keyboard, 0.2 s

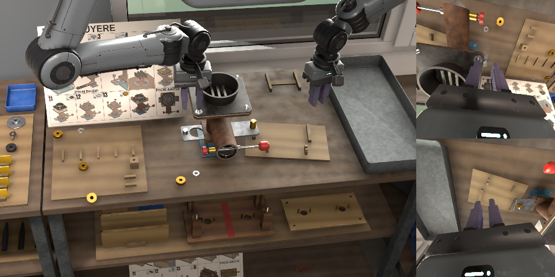R 345 1077 1291, 0 100 0, -91 0 -41, 18. L -3 1065 1245, 0 100 -1, -99 0 -12, 27. Base. Camera 2075, 3 69 72, 100 -4 0

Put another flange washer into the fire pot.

L> a25 f8 w7 e2 z3
